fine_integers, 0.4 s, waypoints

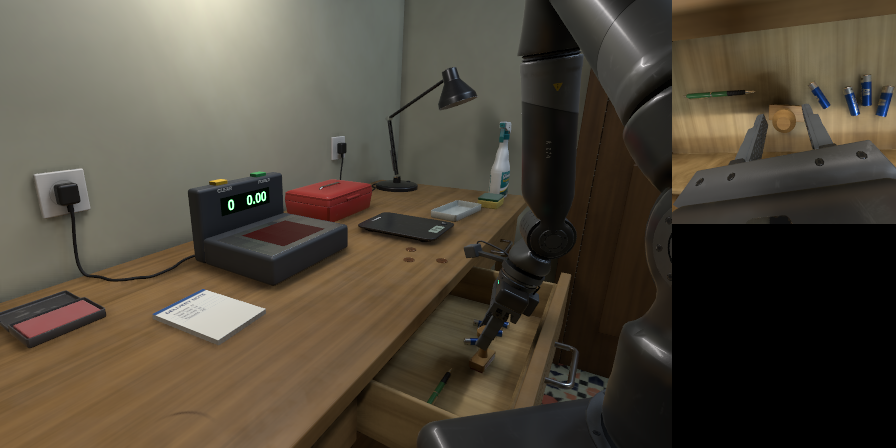R 450 -51 65, 20 27 -94, 82 -57 1, 50. Camera -142 342 480, 94 -18 -29, -18 -98 0
44972,-5132,6536,-26173,-13696,-4549,5041

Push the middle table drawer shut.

43999,-7196,11699,-26174,-13608,-4958,5041
